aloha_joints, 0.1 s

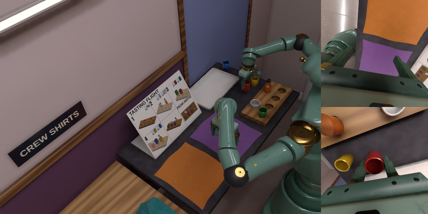R joints 106 35 -98 91 -117 102 -151, 549 -176 86, 1 0 -100, 8 100 0, 45. L joints 103 75 -71 127 155 -136 15, 377 329 188, -1 0 -100, 100 -1 -1, 110. Torso joints 266. Base. Camera -80 1088 1276, 54 -48 -69, -74 -66 -12
[1.800, 1.302, -1.245, 2.216, 2.699, -2.366, 0.254, 1.00, 1.857, 0.607, -1.717, 1.583, -2.049, 1.772, -2.642, 0.40, 0.266, 0.000, 0.000, 0.000]

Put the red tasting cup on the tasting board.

[1.800, 1.302, -1.245, 2.216, 2.698, -2.366, 0.254, 1.00, 1.887, 0.669, -1.700, 1.813, -2.053, 1.803, -2.514, 0.35, 0.266, 0.000, 0.000, 0.000]
